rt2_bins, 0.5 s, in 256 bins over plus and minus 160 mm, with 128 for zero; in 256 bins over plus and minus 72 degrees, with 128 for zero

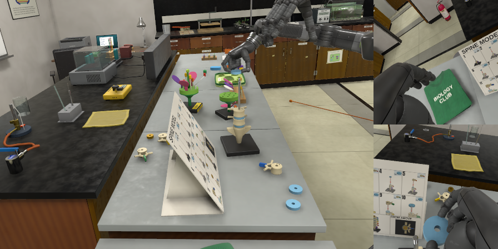R 471 -477 319, 21 45 -87, 91 -42 0, 23, tips 17 21 107, 17 73 108, 7 45 63, -10 43 56, -22 41 51. L 500 -5 522, 0 0 -100, -100 0 0, 96, tips 15 12 123, 21 -106 124, 4 -106 125, -13 -107 122, -28 -104 102. Base. Camera 857 669 638, -13 -90 -40, -98 18 -7

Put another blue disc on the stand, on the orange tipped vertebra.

0 127 155 124 128 128 128 234 128 128 128 128 128 128 128 128 128 128 128 128 128 128 128 128 128 128 128 128 128 0 128 128 128 128 128 128 128 128 128 128 128 128 128 128 128 128 128 128
